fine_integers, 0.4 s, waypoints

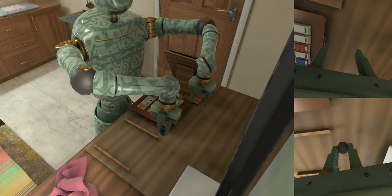R 574 -102 112, 6 -13 -99, 94 34 1, 22. L 557 159 111, 0 0 -100, 98 22 0, 57. Base. Camera 943 -507 740, -58 50 -64, 66 75 -1
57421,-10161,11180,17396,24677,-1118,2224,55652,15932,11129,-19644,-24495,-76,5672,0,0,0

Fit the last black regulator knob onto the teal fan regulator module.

49962,-1741,10809,22532,20460,-1634,0,55654,15966,11119,-19649,-24502,-77,5672,1,-17,0
